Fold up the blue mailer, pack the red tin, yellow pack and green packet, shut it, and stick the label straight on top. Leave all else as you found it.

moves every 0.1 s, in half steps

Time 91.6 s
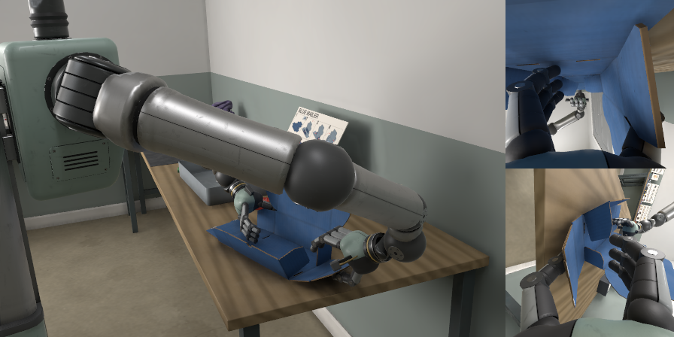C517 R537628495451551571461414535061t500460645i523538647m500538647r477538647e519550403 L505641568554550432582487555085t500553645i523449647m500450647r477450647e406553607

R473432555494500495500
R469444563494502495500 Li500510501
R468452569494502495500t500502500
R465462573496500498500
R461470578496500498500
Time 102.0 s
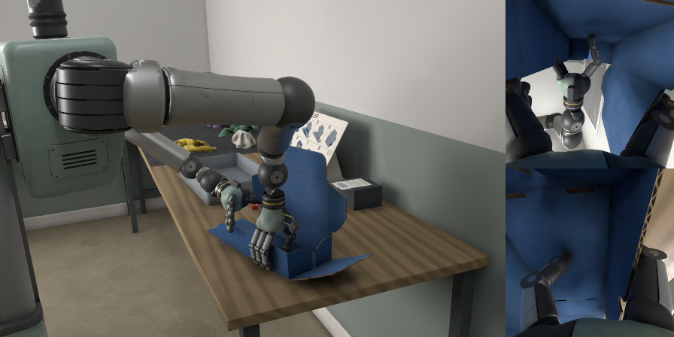C517 R507646531499600500422499438058t500463644i523539646m500539647r477539647e515535469 L498627558563521425576501564126t500602625i523405633m500407634r477403633e390561607

Rt500488502i500493499 L510510487505504494500
Rt500488503i500493500m500494500 L511506493
Rt500488503 L511504495
L510504497
L508504497
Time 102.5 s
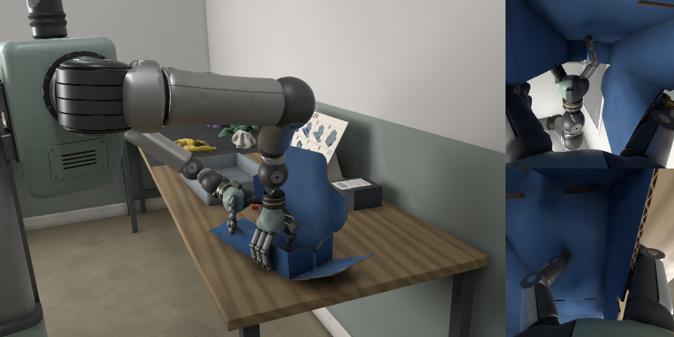C517 R508646531499600500421499438058t500461645i523537647m500537647r477537646e515535469 L500628558563521425577499564126t500602625i523404633m500407634r477403633e391562606

Rm500495499
Lt500497503i500502502
hold
Rt500490502i500495499m500496499 Lt500490510
Lt500488512
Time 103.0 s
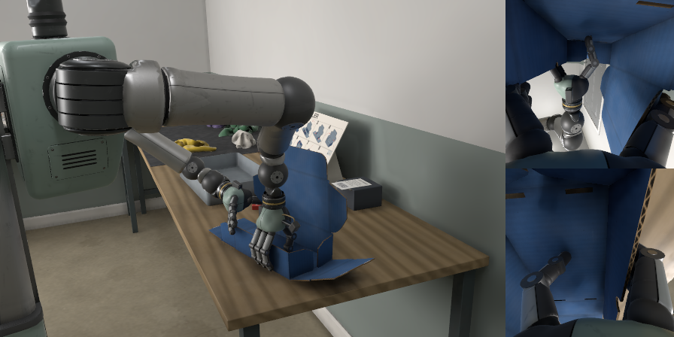C517 R508646531499600500421499438058t500461645i523537647m500537647r477537646e515535469 L500628558563521425576499564126t500601627i523403633m500407634r477403633e392562606

Lt500486512
Ri500496499r500497500 Lt500485512
Lt500484512
Rm500497499 Lt500484512
Rt500490502 Li501502501
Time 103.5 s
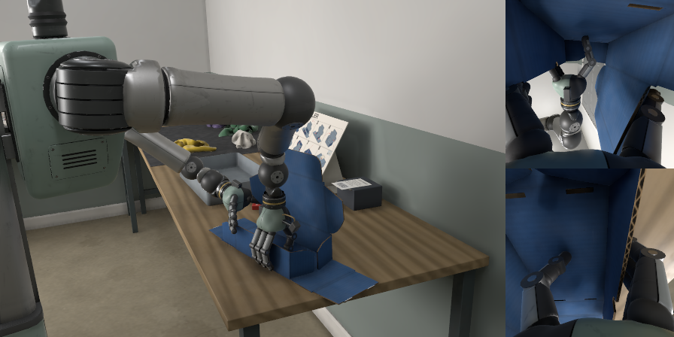C517 R508646531499600500421499438058t500462645i523537646m500537646r477537647e515535469 L500628560565521427575498566126t500593635i523405634m500407634r477403633e391562606

Rr500498500 Li502502501
hold
Rt500490502m500497500
Ri500496500
hold
Rm500497500r500498500
hold
L500504482
Rt500490502r500499499 L496504485
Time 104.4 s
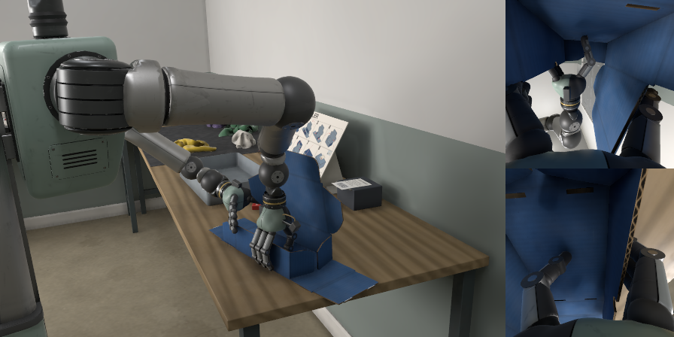C517 R508646531499600499421499438058t500462645i523537647m500537647r477537647e515535469 L500628561565521427575498566126t500591637i523406634m500407634r477403633e390561607

Ri500496499 L495504489
Rm500498500 L493504493
Rt500490502 L493504491
hold
Rr500498500
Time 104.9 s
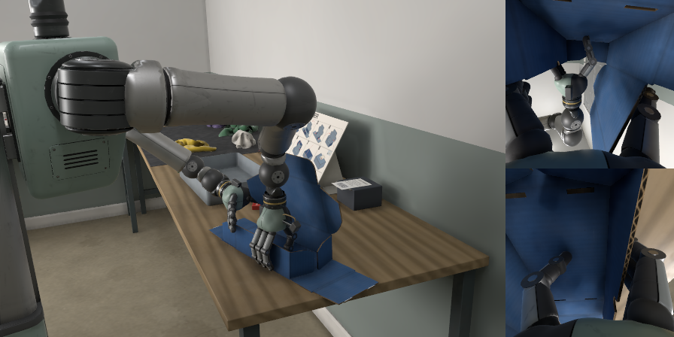C517 R508646531499600500421499438058t500462645i523538646m500538647r477538646e515535469 L499628561563521425577498564126t500589638i523407635m500407634r477403633e391561607

Rm500497500
hold
L495504491500500502500
L495504493500496502500
Ri500496500 Lt500491505
Lt500489506
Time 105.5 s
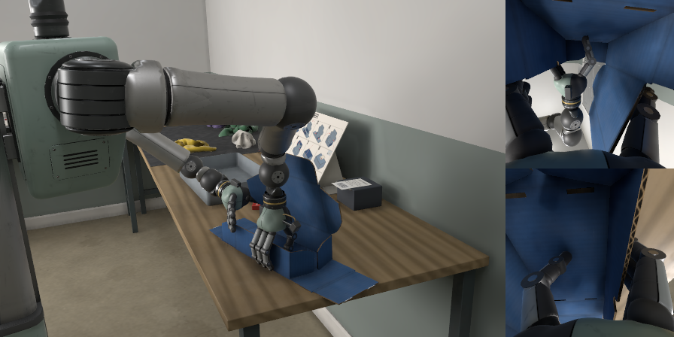C517 R508646531499600500421499438058t500462645i523538646m500538647r477538646e515535469 L499627562564521426576498565126t500587639i523407635m500407634r477403633e390561607

Rr500498501 Lt500488507
Lt500488507
Rt500496502i500498500m500498500r500499501 L495506491t500487507
Rt500501501i500497500r500498500 L495508489500502498500
R499524492t500509499i500494499m500494499r500494499 L495510487502502496500
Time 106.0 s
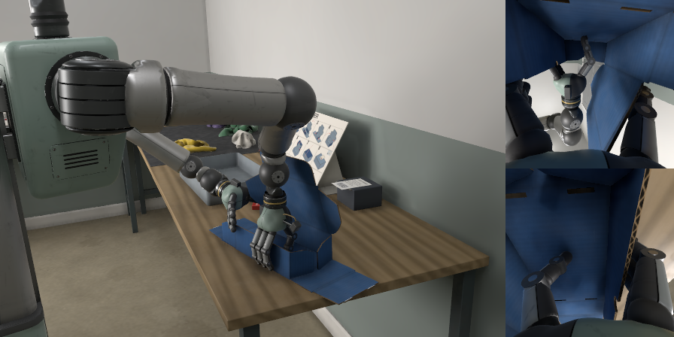C517 R508646531499600499421499438058t500464645i523539647m500539647r477538647e515535469 L499628562565520426576497565126t500583642i523406635m500407634r477403633e390561607

R493506489495500506500t500516497i500489498m500489498r500490498 L493510487i501501501
R485484488498502502500t500517496r500489498e502484502 Li501503502
R483456490500504498500t500516497i500489499m500489499r500490499e506466497 Lt500492504
R485428494502504498500t500492502i500500501m500500501r500501501e511458489 Lt500492504i501504503
R487410490502504500500t500486503i500503501m500503501r500504501 Lt500490505i501503502
